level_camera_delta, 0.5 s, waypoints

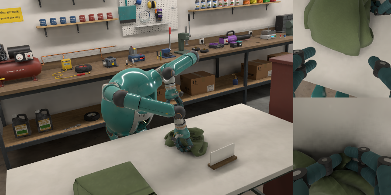R 145 765 1285, 12 99 12, -76 2 65, 4, tips 0 -10 141, 12 12 143, -12 12 143. L 113 615 1455, 9 99 -10, -73 0 -69, 84, tips 0 52 146, 12 -50 147, -12 -50 147. Base. Camera 781, -3 33 94, 100 8 0

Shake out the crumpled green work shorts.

R500500500500500500542t500476506i500521504m500517503 L500500500500500500501t500500500i500500500m500500500
